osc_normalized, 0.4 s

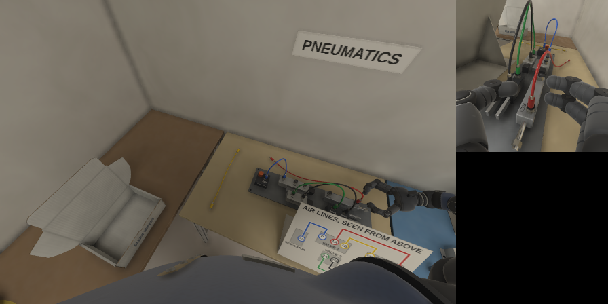R 470 -649 126, 13 95 -27, 99 -12 4, 42, tips 0 -33 159, 15 31 160, -15 32 160. Base. Camera 128 -11 923, 60 2 -80, 2 -100 -1

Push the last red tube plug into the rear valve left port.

[-0.005, 0.007, 0.052, -0.061, 0.012, 0.047, 0.44, 0.000, 0.000, 0.000, 0.000, 0.000, 0.000, 0.000, 0.000, 0.000, 0.000, 0.000, 0.000]
